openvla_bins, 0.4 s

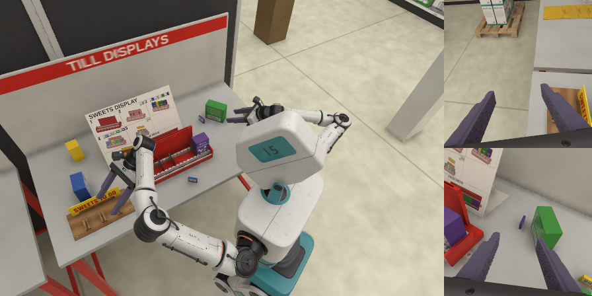R 55 -162 1499, -73 -1 68, 52 -66 54, 64. L -415 201 1072, -56 82 14, -73 -56 39, 79. Base. Camera 2108, 5 -61 -79

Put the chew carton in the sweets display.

129 128 128 128 129 129 127 128 128 128 128 129 129 158 175 123 83
